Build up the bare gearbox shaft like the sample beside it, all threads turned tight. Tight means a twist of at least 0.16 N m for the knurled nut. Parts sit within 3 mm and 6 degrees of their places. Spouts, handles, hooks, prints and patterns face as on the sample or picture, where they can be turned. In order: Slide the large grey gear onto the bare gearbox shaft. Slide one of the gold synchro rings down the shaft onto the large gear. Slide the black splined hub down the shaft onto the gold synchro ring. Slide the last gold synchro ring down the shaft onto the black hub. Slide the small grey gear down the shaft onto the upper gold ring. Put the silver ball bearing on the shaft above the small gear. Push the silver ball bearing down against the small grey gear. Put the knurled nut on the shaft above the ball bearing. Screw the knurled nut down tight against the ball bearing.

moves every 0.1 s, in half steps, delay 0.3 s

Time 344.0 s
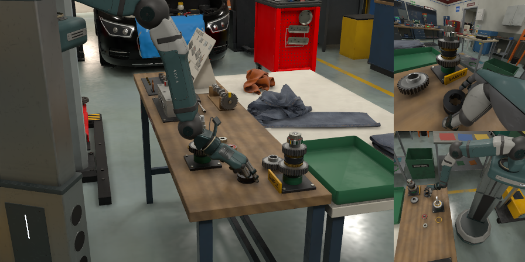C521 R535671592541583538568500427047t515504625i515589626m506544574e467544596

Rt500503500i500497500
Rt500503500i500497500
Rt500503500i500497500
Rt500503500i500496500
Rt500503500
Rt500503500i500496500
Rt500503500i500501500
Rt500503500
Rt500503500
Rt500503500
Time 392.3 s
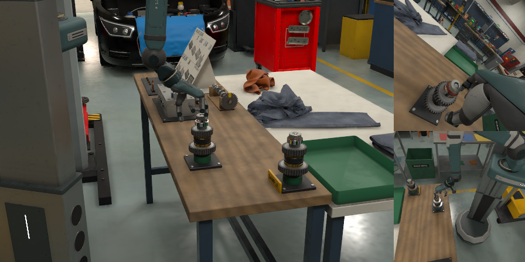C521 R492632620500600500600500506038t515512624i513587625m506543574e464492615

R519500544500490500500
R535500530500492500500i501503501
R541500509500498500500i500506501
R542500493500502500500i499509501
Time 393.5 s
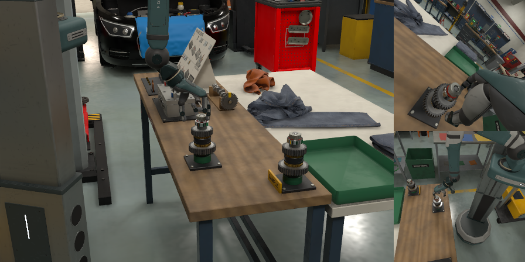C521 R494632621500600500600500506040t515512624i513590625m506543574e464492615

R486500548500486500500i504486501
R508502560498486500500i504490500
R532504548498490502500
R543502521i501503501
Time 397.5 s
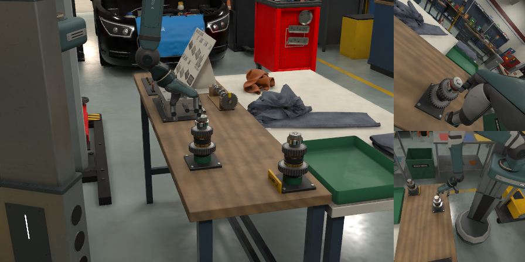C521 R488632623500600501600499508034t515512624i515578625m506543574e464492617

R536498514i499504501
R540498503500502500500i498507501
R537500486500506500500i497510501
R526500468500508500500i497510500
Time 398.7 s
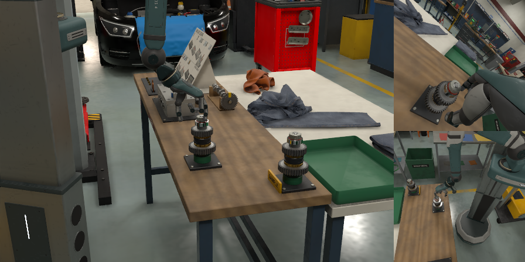C521 R492632620500600500600500506040t515512624i512590625m506543574e464492615

R508502546500488500500
R527500533500492502500i501500500
R536498514i500503500
R540498505i499507500
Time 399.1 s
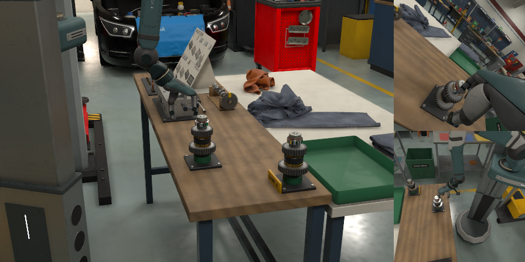C521 R488632627500600500599500512033t515512624i515577626m506543574e464492620

R539500507500500498500i498511500
R537500506i498513500
R535500486500504500500i498509500
R530498468500508500500i500501500
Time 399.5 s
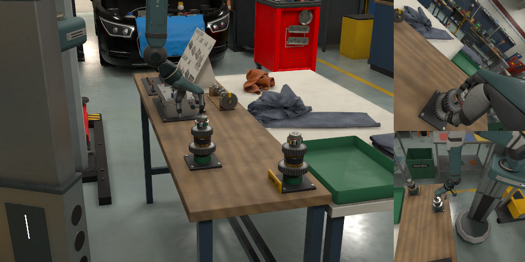C521 R495632630500600500599500514033t515512624i516578625m506543574e464492622

R518496475500508500500i500497500
R508498489i501496500
hold
hold
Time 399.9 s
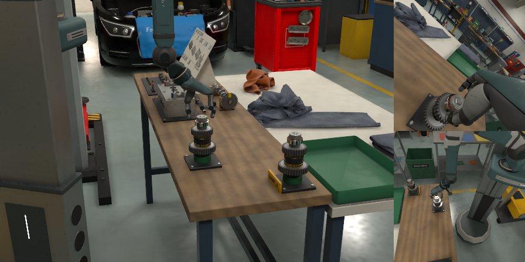C521 R501632626500600500600500510036t515512624i515584625m506543574e464492619

R474502524500492500500
R450502542500486500500
R453502525500492500500
R474500496500500500500
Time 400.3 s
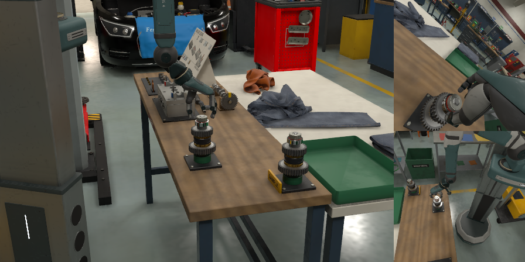C521 R500632628500600500599500512035t515512624i515582625m506543574e464492620

R503500480500506500500
R522500475500506500500
R521500469500508500500i498500500
R509500461500510500500
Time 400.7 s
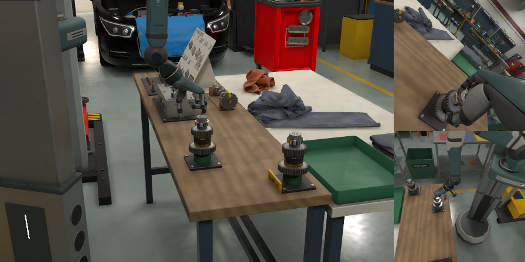C521 R494632629500600500599500514035t515512624i517581625m506543574e464492621

R489500458500510500500i497496500
R476500462500510500500i498493500
R489500470500508500500i499490500
R509500483i500490500
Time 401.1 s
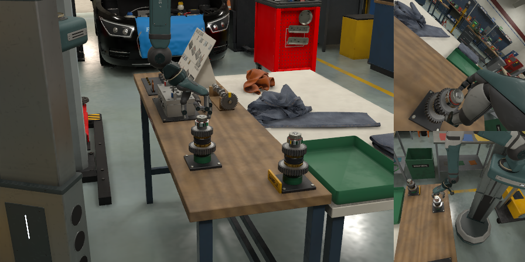C521 R497632623500600500600500508039t515512624i515588625m506543574e464492617

R532500515500496500500i501495500
R543500544500490502500i501501500
R530498539500492500500i501503500
R511498518500496500500
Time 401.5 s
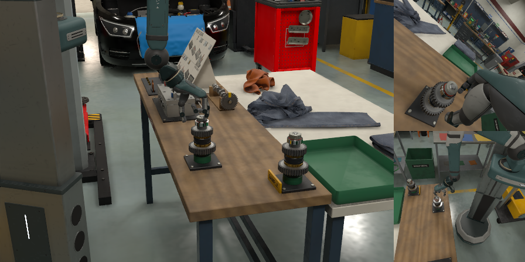C521 R498632621500600500600500506034t515512624i514578625m506543574e465492615

hold
hold
Rt500505500i500495500
hold
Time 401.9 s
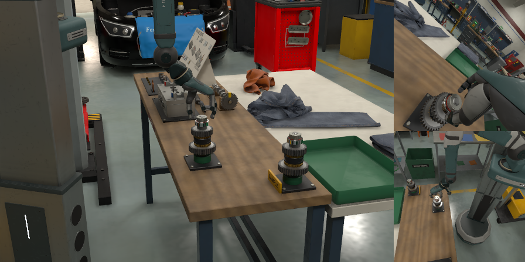C521 R502632626500600500599500510035t515512624i515581625m506543574e464492618

Rt500505500i500495500
Rt500504500i500495500
Rt500504500i500495500
Rt500504500i500495500
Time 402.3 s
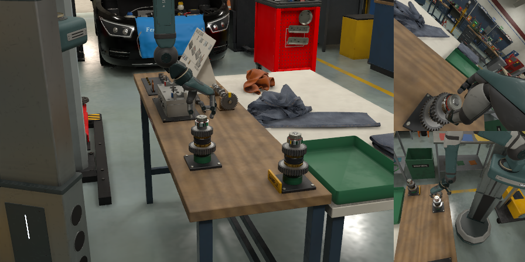C521 R502632626500600500599500510028t515517625i515577625m506543574e464492618

Rt500504500i500495500
Rt500505500i500495500
Rt500505500i500495500
Rt500501500i500498500
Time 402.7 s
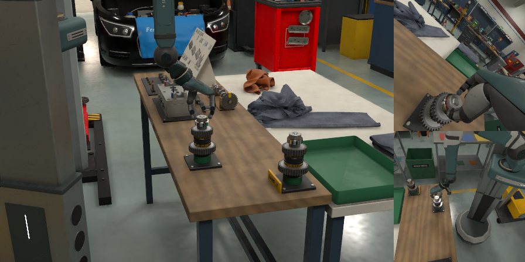C521 R502632626500600500600500510021t515521625i515571625m506543574e464492618

Rt500507498i501493498m500500499
Rt501513497i502487497m500500497
Rt501516496i502484496
Ri502485496m500500497
Rt501517496i502484496m500500497
Rm500500497
Rm500500497
hold
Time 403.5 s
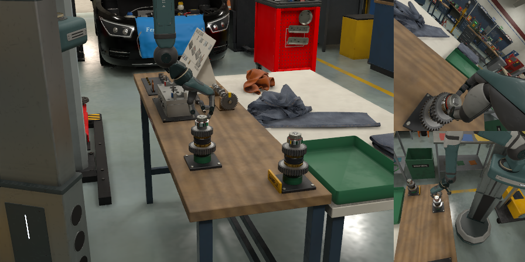C521 R502632626500600500600500510018t516523624i515568625m506544570e464492618

Rm500500497
hold
Rm500500497
hold
hold
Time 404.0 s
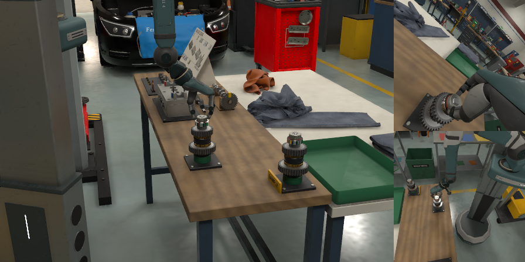C521 R502632626500600500600500510018t516523624i516568625m506544566e464492618

Rt501509498i501492498m500500502
Rt500496500i500504500m500500503
Rt498495500i502505500m500500504
Rt492497500i507503500m500500503
Rt486502500i513498500m500500503
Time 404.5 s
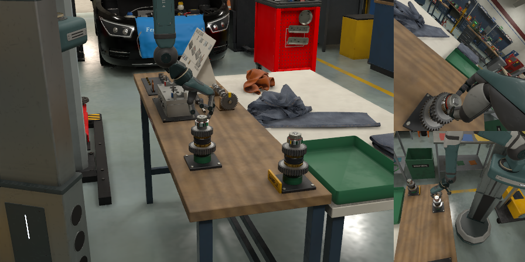C521 R502632626500600500600500510019t516522624i515569625m506544566e464492618

Rt484506500i516494500
Rt488508500i511492500m500500502
Rt498511500i502490499
Rt507515499i494485497
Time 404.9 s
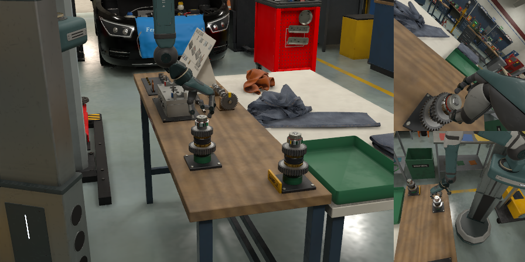C521 R502632626500600500600500510020t503521625i528570626m506543569e464492618

Rt512517498i491483495m500500501
Rt514512499i493488496
Rt515511499i493488496
Rt515512498i492488495m500500501
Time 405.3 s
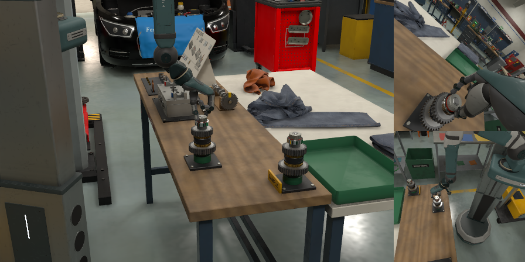C521 R502632626500600500600500510008t499529624i531561625m506543571e464492618

Rt515513497i492488495
Rt516514497i492488495
Rt517515496i492487495
Rt518516496i493486495
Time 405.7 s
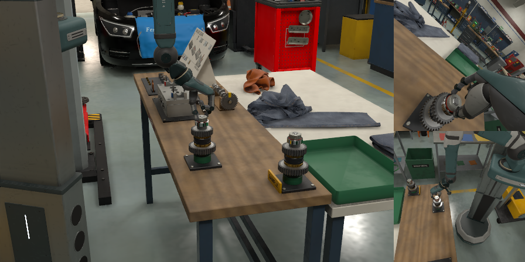C521 R502632626500600500599500510011t502527624i527563626m506543572e464492618

Ri494485495
Rt517518495
Rt512499500i495503500
Rt511496500i497506500
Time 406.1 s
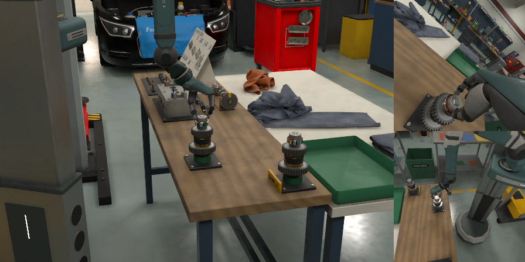C521 R502632627500600500599500511016t505524624i519565626m506543572e464492619

Ri498506500
Rt497497500i504503500
Rt488500500i512500500
Rt482505500i517495500
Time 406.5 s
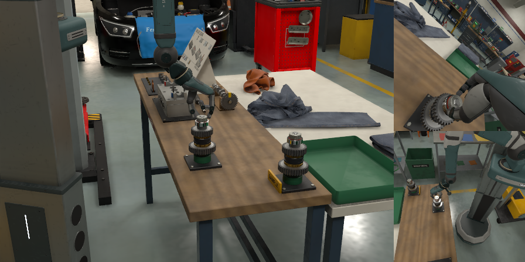C521 R502632626500600500599500510022t517520624i514571626m506543572e464492619

Rt483508500i515493500
Rt493510500i507491499
Rt504514500i497487498
Rt511517498i491483495
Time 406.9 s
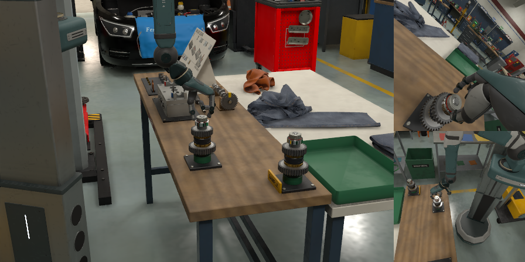C521 R502632626500600500600500510018t500523625i531568626m506543572e464492618

Rt515512499
hold
Rt515511499i493488496
Rt516512498i492488495
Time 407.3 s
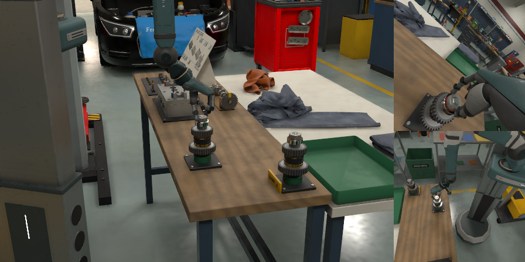C521 R502632626500600500600500510008t499529624i531561625m506543572e464492618

Rt517513497i491488495
Rt518513497i491488495
Rt516516495i492487495
Rt516517495i493487495
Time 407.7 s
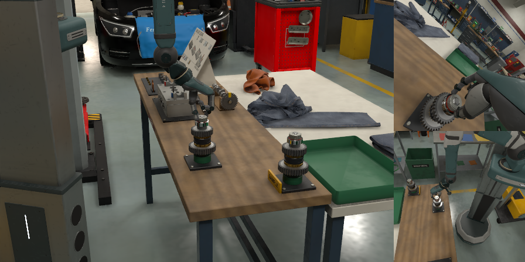C521 R502632627500600500599500510012t503526625i527562625m506543572e464492619

hold
Rt504516496i497487496
R501498482t498506498i497494498
Rt497495500i497504500
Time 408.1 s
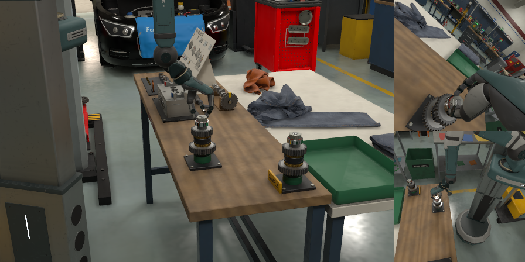C521 R502632628500600500599500511011t519528624i518564625m506543572e464492619

Rt496491500i497508500
R500500490
R499500496t496496500i500503500
Rt497498500
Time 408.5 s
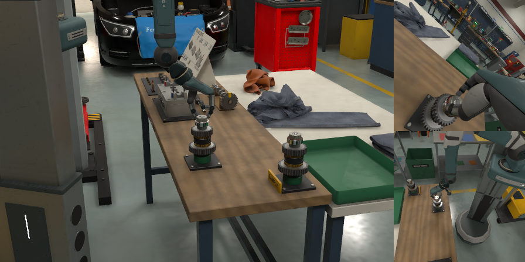C521 R502632626500600500599500510019t521522624i515570625m506543572e464492618

R500500502i501500500
Rt500501500
Rt499501500i500501500m500500502
hold
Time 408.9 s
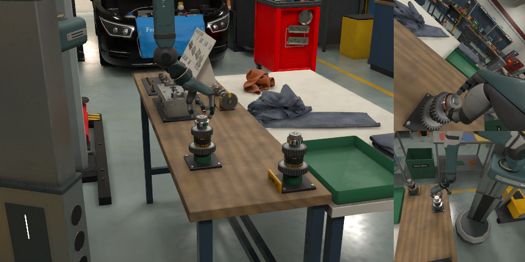C521 R502632626500600500600500510025t516518624i515573625m506543572e464492618

Rt499498500i500503500m500500502
R500492500502504500500t499486500i500515500
R500480498506508501500t499485500i500515500
R500468498510516500500
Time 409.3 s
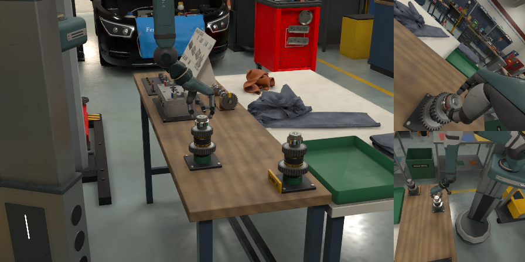C521 R502632626500600500600500510025t516519624i515574625m506543574e464492618

R499462496516522501500t500495500
R499462496518528499500
R499466496521530497500i500501500
R499468496521530497500
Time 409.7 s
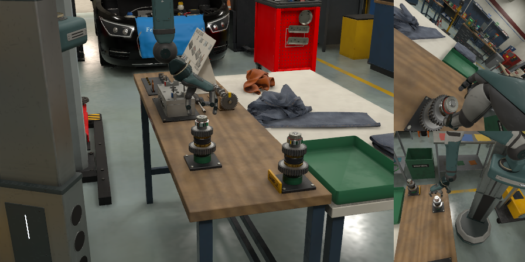C521 R502626626500600507600500499046t515505624i515588626m506543574e462487617

R499468496521528497500
R499466496521528495500
R498464498521526493500
R498468498517522495500
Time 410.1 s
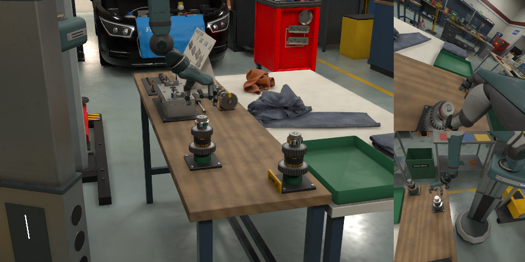C521 R502619625505597522598500478047t515504624i515589626m506543574e459481616

R498472498513516494500
R498482500509510497500
hold
R500500500500500500500
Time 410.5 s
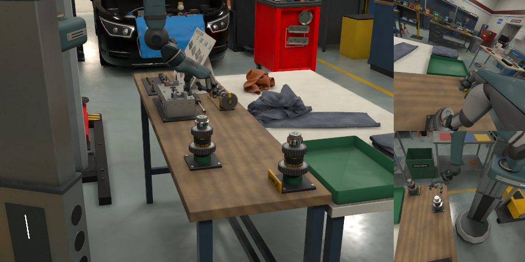C521 R502613625513594533593500463047t515504624i515589626m506543574e457478615

hold
hold
hold
hold
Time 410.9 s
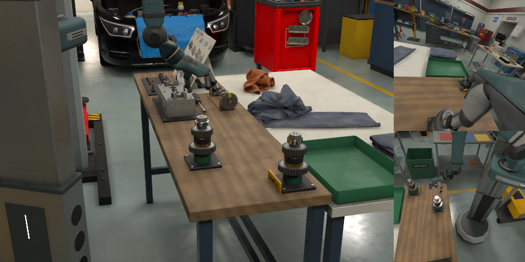C521 R502611625515593534592500461047t515504624i515589626m506543574e456476615

hold
hold
hold
hold
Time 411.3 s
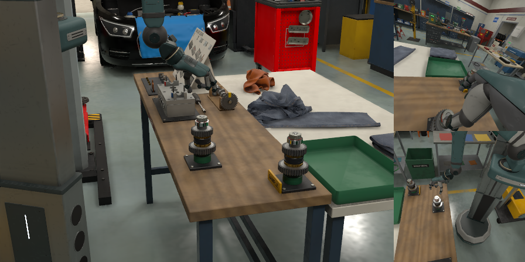C521 R502611625515593534592500461047t515504624i515589626m506543574e456476615

hold
hold
hold
hold
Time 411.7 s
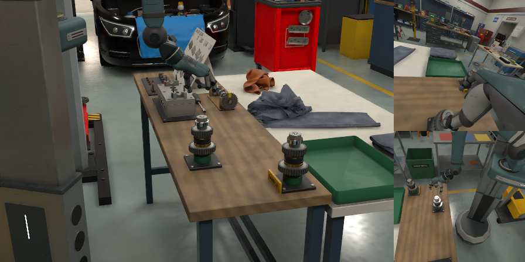C521 R502611625515593534592500461047t515504624i515589626m506543574e456476615

done
